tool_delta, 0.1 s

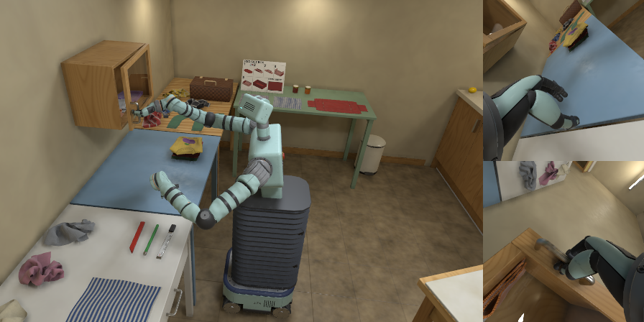R -528 773 1651, -94 18 29, -29 0 -96, 0, tips 11 41 101, 18 37 104, 3 38 102. L -355 1086 1382, -4 99 13, 32 14 -94, 42, tips 12 -12 104, 18 -67 105, 4 -67 105. Base. Camera 1227, 3 54 84, 100 -5 0

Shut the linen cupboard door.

R499504504501499501500t506526482i497480487m502494497 L500500500500500500501t500500500i500499500m500500500 B500500500
